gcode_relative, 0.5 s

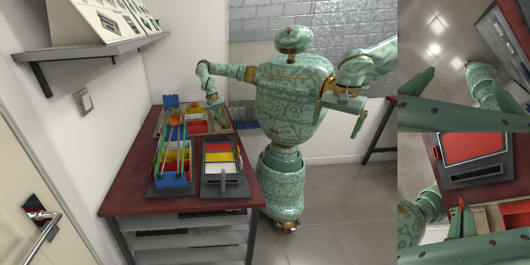R 417 -202 113, -13 26 -96, 76 -60 -27, 3. L 384 331 249, 1 0 -100, 0 -100 0, 110. Base. Camera 1091 498 592, -52 -70 -50, -78 62 -6

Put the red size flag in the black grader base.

T1 G91 G1 X34.4 Y128.5 Z-11.7 A4.9 B2.8 C-0.7 S0.0
